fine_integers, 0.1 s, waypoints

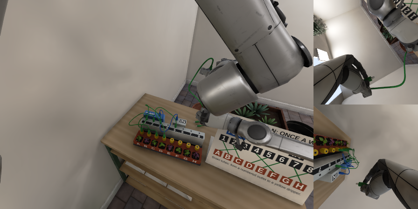R 597 -151 262, 88 20 -42, -15 98 16, 0, tips 17 42 133, 17 64 135, 7 49 68, -11 47 60. L 559 -117 511, 91 35 -24, -35 94 4, 0, tips 18 -40 122, 20 -61 123, 7 -49 67, -11 -47 60. Base. Head 8 42. Camera 138 8 716, 74 10 -67, 13 -99 0
59719,-15100,26154,-511,20142,2542,0,1726,4233,13334,1739,6409,13501,678,4873,6791,-1063,4668,6046,55945,-11717,51064,-2981,17928,2876,0,1791,-3963,12174,2028,-6070,12330,692,-4913,6710,-1087,-4717,6006,0,0,0,1309,7322

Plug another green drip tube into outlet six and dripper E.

60216,-12715,21488,339,20715,2455,0,2213,8066,11159,2523,2452,11138,674,4872,6780,-1062,4674,6046,56115,-6909,44903,-5198,17544,4299,118,2191,-6763,10574,2428,-3570,10630,693,-4911,6717,-1085,-4722,5994,-22,-6,-13,1259,7325
